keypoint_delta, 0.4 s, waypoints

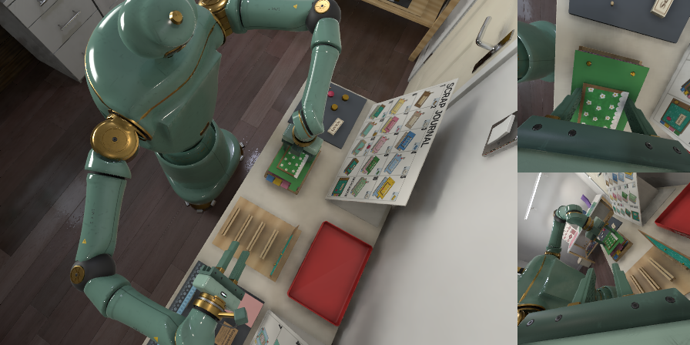R -50 699 27, 42 33 85, 57 63 -53, 31. L 125 846 344, 0 100 0, 87 0 -50, 75. Base. Camera 920, 0 95 31, 100 0 0

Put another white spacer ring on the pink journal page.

R500500500 L501512500512499493486499508 B500500500
